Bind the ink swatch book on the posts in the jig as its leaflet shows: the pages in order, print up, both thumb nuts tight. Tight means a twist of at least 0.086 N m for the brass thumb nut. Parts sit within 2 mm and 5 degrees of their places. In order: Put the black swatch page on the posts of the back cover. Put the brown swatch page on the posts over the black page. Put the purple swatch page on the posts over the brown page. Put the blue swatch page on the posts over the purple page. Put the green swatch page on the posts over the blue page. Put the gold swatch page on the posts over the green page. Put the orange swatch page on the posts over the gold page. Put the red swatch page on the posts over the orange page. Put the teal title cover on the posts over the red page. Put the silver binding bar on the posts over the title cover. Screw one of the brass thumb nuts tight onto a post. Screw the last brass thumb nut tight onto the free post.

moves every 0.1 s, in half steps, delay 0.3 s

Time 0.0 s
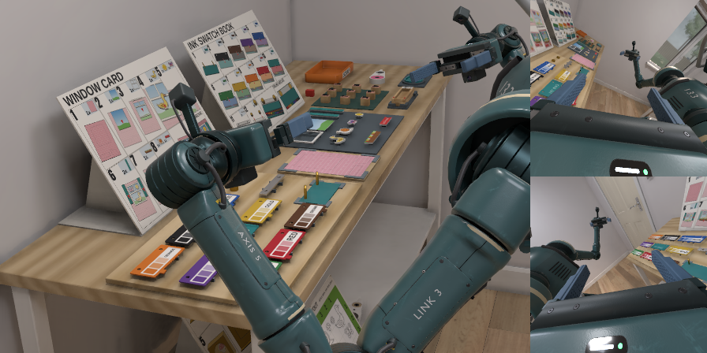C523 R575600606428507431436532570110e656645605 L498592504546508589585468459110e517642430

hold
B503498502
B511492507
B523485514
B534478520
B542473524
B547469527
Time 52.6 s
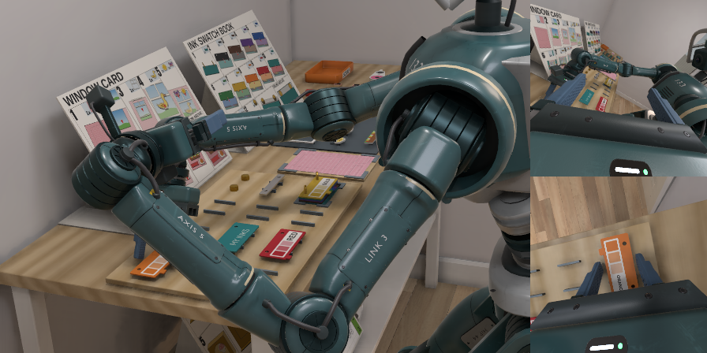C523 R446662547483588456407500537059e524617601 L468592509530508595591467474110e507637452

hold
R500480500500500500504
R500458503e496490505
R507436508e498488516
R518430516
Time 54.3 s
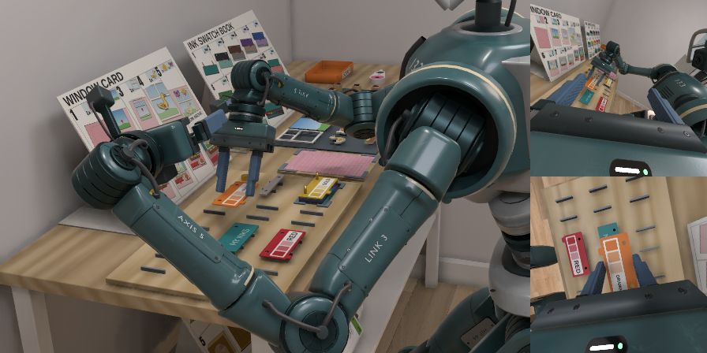C523 R481646582482588457407499537048e544631641 L468591509530508595591467474110e507637452

R578502576e591504553
R578502576
R578506576
R575510573
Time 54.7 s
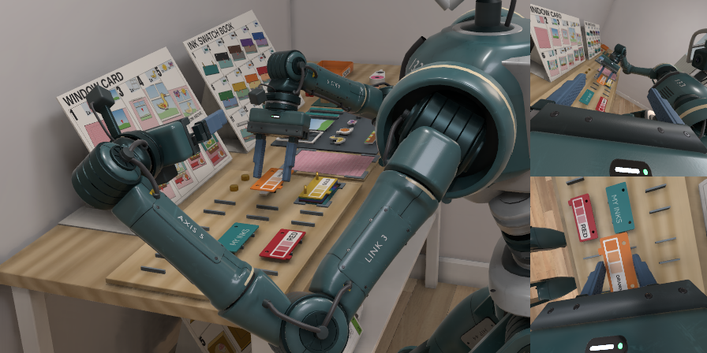C523 R498646598482588457407499537048e561633656 L468592509530508595591467474110e507637452

R562522561
R547532544
R524534524
R508530509
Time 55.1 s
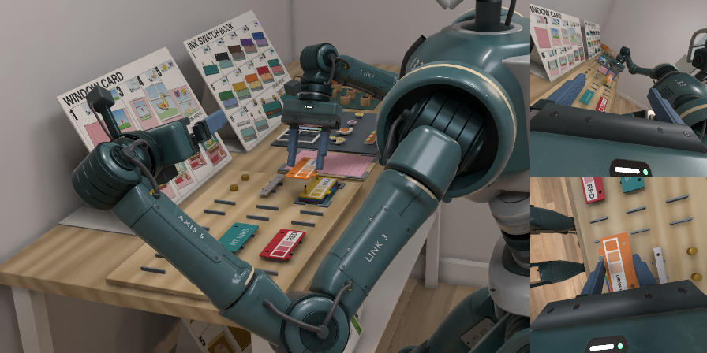C523 R514648613482588457407499537048e583631666 L468592509530508595591467474110e507637452

R500518503
R500506500
hold
hold
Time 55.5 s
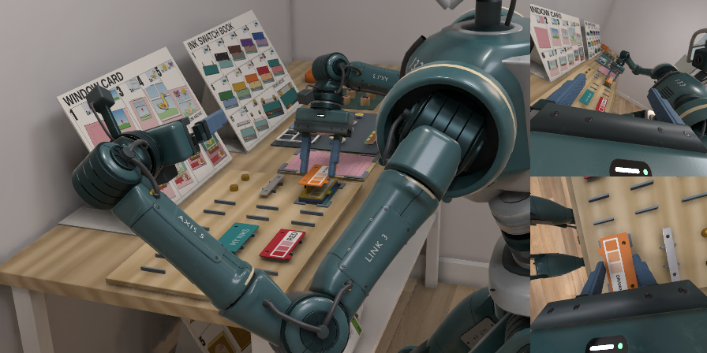C523 R519654618483588457407500537048e594629668 L468592509530508595591467474110e507637452

R500506500
R500510500
R500518500
R502522501
R500518500
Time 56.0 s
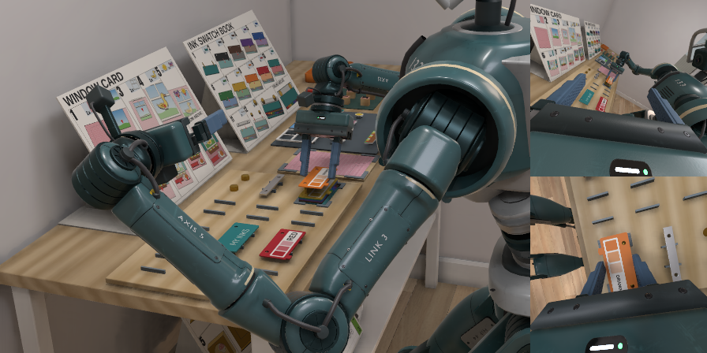C523 R519656618483588457407500537048e595629668 L468592509530508595591467474110e507637452

R499512502500500500514
R500508500500500500513
hold
hold
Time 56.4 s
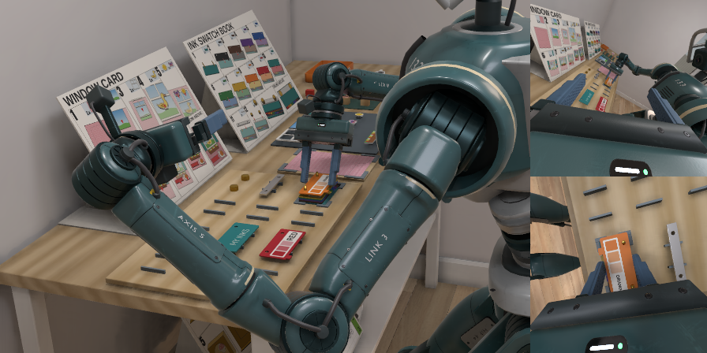C523 R519659618483588457407500537048e596630668 L468592509530508595591467474110e507637452

hold
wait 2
R500480500
R498458496500500500504
R492442478
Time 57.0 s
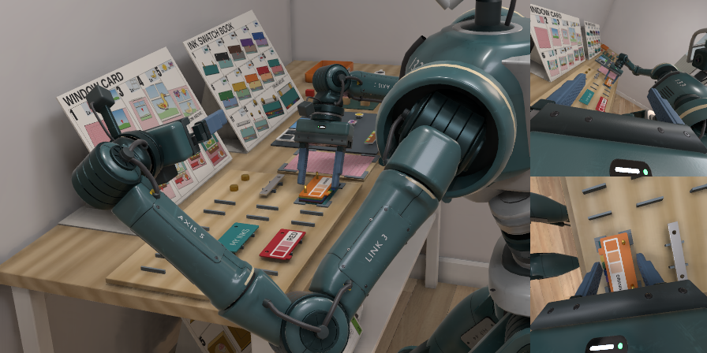C523 R519660618483588457407500537061e596631667 L468592509530508595591467474110e507637452

R484442452501500498500
R473464424503500500500
R468488401503500500500
R467498393503498500500
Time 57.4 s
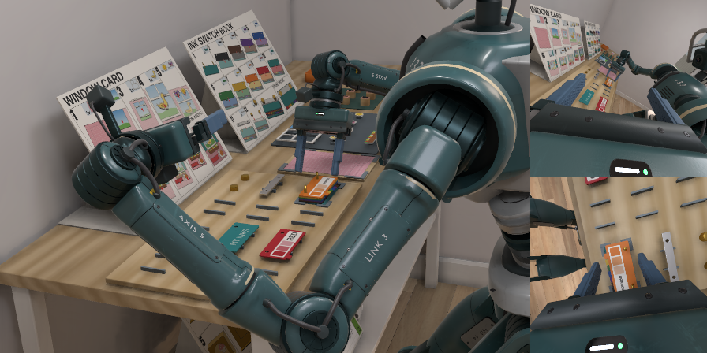C523 R518651615483589457407500537065e592629668 L468591509530508595591467474110e507637452

R465500395503500500500e403528440
R465500395504500498500
R465500392
R467500393503500500500
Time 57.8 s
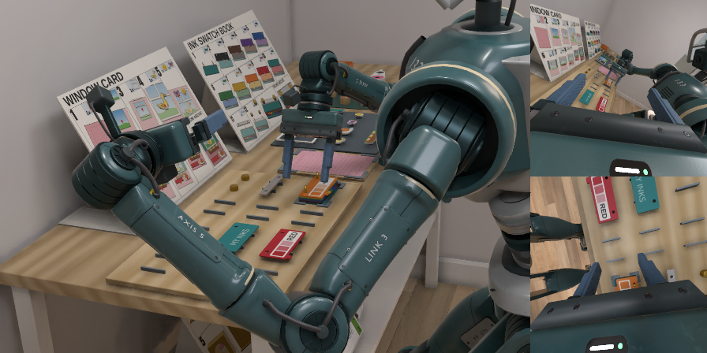C523 R511648594484590459407500536065e573634661 L468592509530508595591467474110e507637452

R468506397
R472516412502500501500
R477528432502500501500
R487532462500500500500
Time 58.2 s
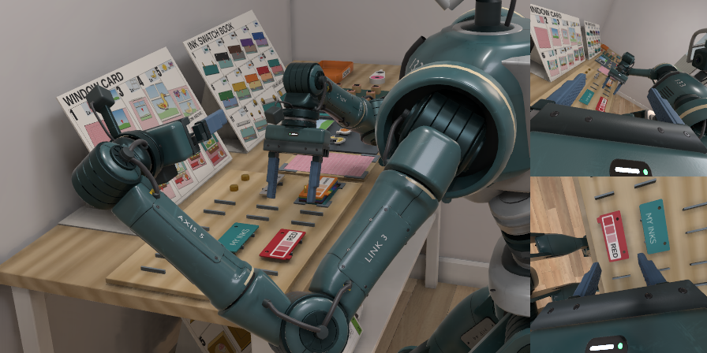C523 R504648571485591461407500536065e553637646 L468592509530508595591467474110e507637452

R495530486
R500518500
R499508502
hold
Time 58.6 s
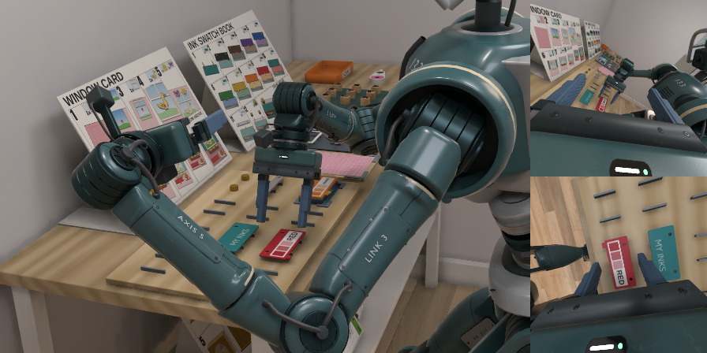C523 R500654559485591462407500536065e545638635 L468592509530508595591467474110e507637452

hold
R502510501e506510495
R502522501
R500528500
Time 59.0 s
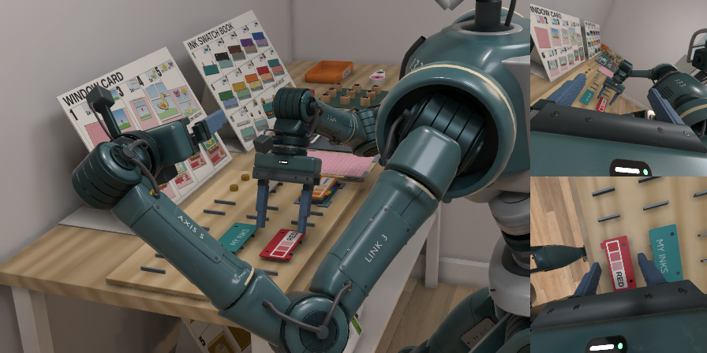C523 R500656559485591462407500536065e546639635 L468592509530508595591467474110e507637452

R500528500
R500520500
R502514501500500500476
hold
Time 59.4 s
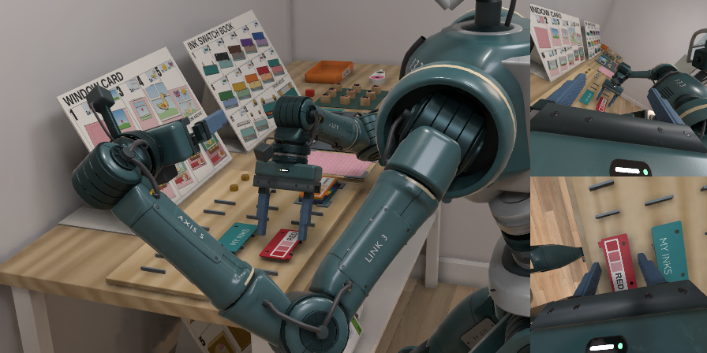C523 R500660559485591462407500536065e548641635 L468592509530508595591467474110e507637452

R502502501
hold
hold
R500500500
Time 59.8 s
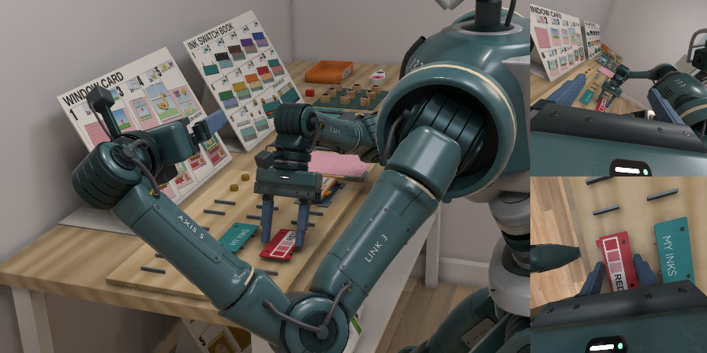C523 R500663559485591462407500536049e549642635 L468592509530508595591467474110e507637452

hold
R500498500500500500504
R500482500
R499462502
R502444507
R507436521
R516452551
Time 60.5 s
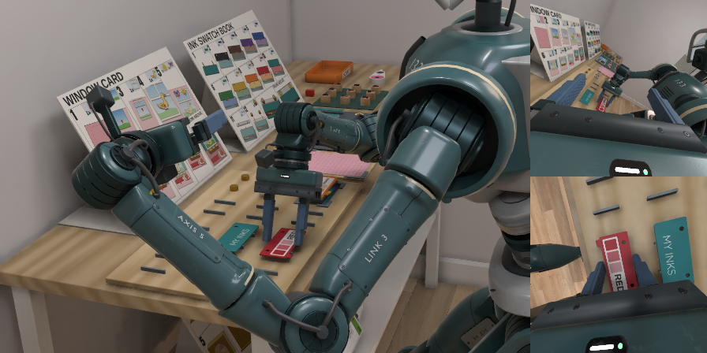C523 R500662559485591462407500536048e549642635 L468592509530508595591467474110e507637452

R524474580e537492554
R529490593e558500563
R532498596
R532502596
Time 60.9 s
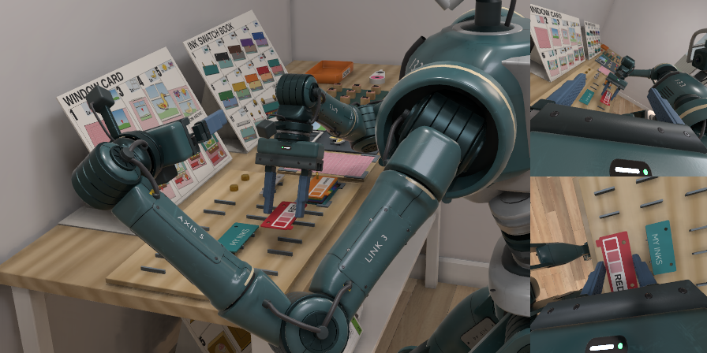C523 R502650565485591462407500536048e547637639 L468592509530508595591467474110e507637452

R532502596
R529502596
R529502596
R530502595
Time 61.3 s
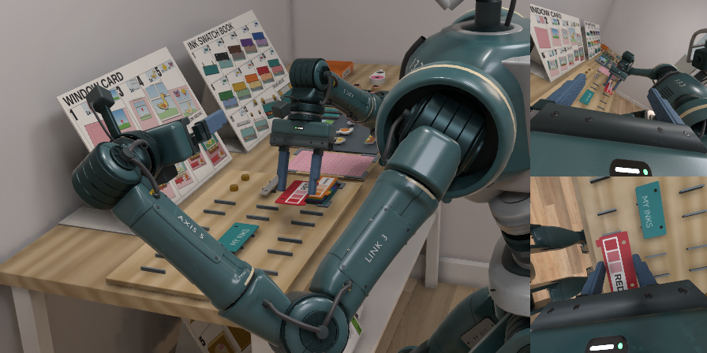C523 R508648585485591462407500536048e561636653 L468592509530508595591467474110e507637452

R530506589
R524516574
R519524558e551490512
R511528531
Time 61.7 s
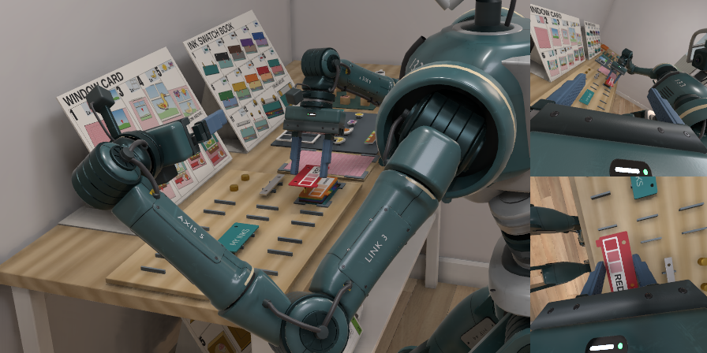C523 R515648606485591462407500536048e579631665 L468592509530508595591467474110e507637452

R504526511
R500516503
R500506500
hold
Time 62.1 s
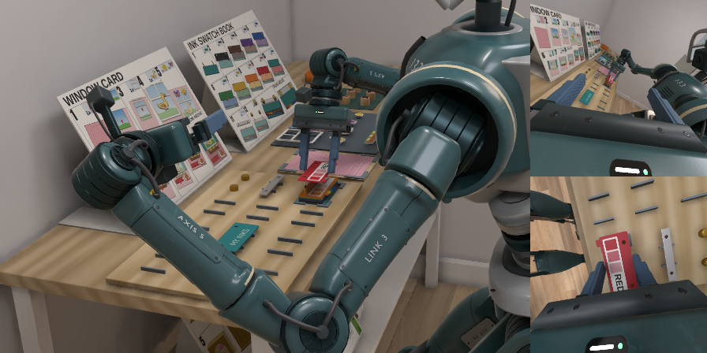C523 R519653618485591462407500536048e591629668 L468592509530508595591467474110e507637452

hold
R500504500
R500510500
R500516500
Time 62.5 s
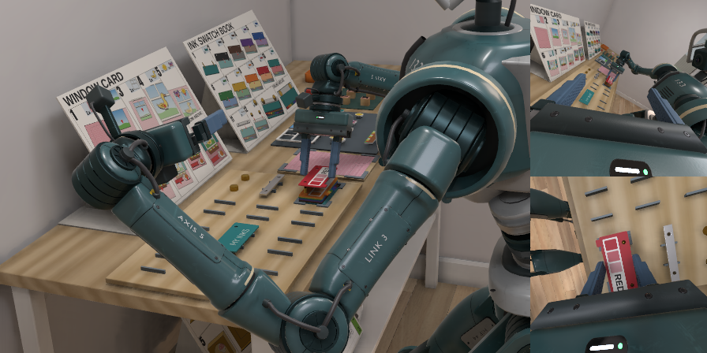C523 R519655618485591462407500536048e592629668 L468592509530508595591467474110e507637452

R500520500
R500516500
R500510500500500500514
R500506500500500500513
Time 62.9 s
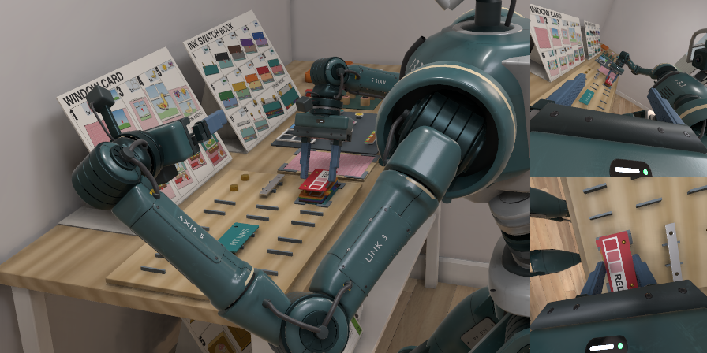C523 R519657618485591462407500536048e592630668 L468592509530508595591467474110e507637452

R500504500
hold
hold
hold
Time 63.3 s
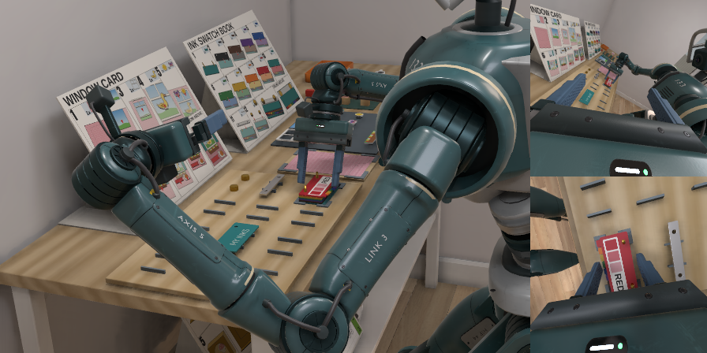C523 R519660618485591462407500536061e593630668 L468592509530508595591467474110e507637452

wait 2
R500482500
R497462498500500500504
R490448487
R478446470
R459462448
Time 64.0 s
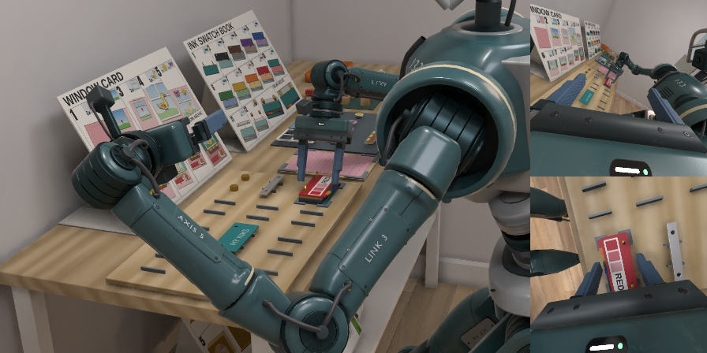C523 R519657618485591462407500536061e593630668 L468592509530508595591467474110e507637452

R444484429
R437496421
R437500421
R439500419499500502500
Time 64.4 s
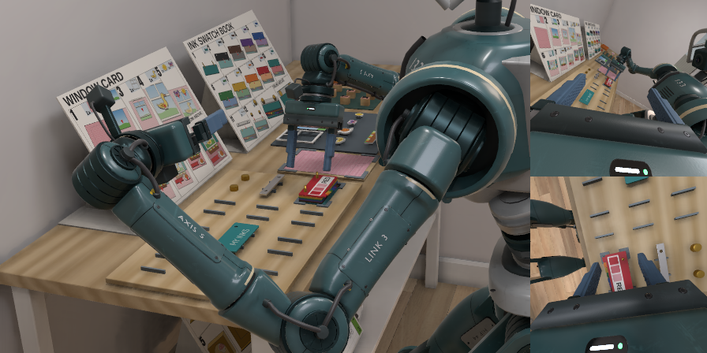C523 R512648610485591462407500536065e582630666 L468592509530508595591467474110e507637452

R437500418
R436500420
R437500421499502502500e431502436
R439504422e439502435
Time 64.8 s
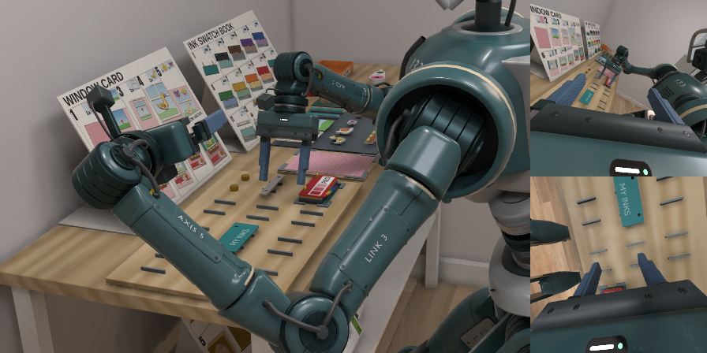C523 R499648593486591461407500536065e562633656 L468592509530508595591467474110e507637452

R444508426499500502500
R454518439
R466530456
R482532478
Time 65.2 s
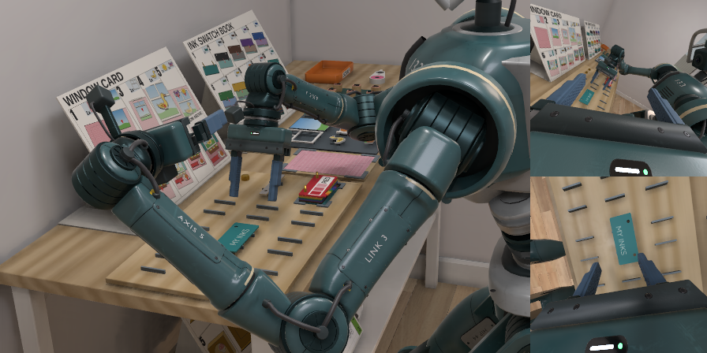C523 R486648575485591461407501536065e546633642 L468592509530508595591467474110e507637452

R493528492
R498516499
hold
hold
